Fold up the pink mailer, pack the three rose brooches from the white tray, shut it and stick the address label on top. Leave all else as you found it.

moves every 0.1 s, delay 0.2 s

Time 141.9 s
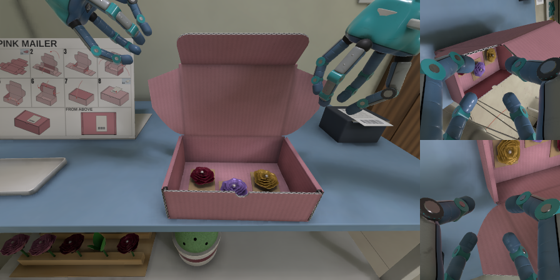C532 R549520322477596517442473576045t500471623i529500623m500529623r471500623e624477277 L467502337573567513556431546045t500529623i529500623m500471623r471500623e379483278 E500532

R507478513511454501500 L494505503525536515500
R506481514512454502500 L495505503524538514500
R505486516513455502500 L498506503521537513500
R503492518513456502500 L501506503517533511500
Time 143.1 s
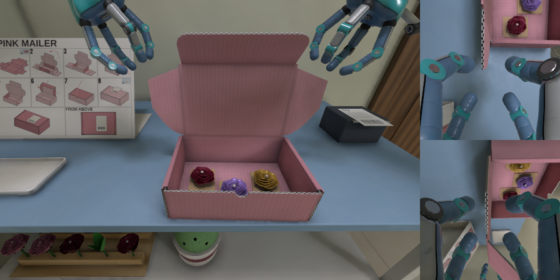C532 R554510340453588499437466430045t500471623i529500623m500529623r471500623e618478281 L465509340547588500562467429045t500529623i529500623m500471623r471500623e391478288 E500532

hold
Le503506501
Le506518500
L501499499e511525501
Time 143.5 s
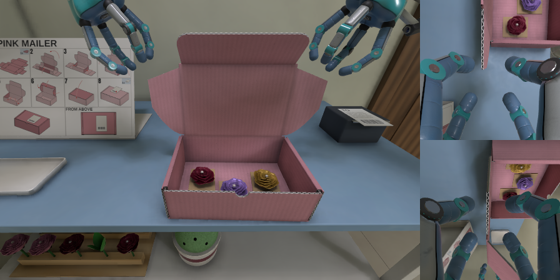C532 R554510340453588499437466430045t500471623i529500623m500529623r471500623e618479281 L465509340547588500563467429045t500529623i529500623m500471623r471500623e391478288 E500532

Le513527500
Le515527500
L500499498e517526500
Le519524500
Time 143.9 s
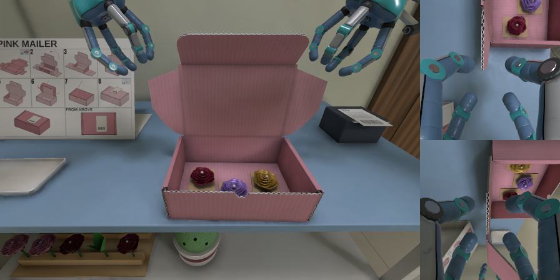C532 R554511340453588499437466430045t500471623i529500623m500529623r471500623e618479281 L465510340547588500563467429045t500529623i529500623m500471623r471500623e395488288 E500532

Le519521500
hold
hold
L500498499
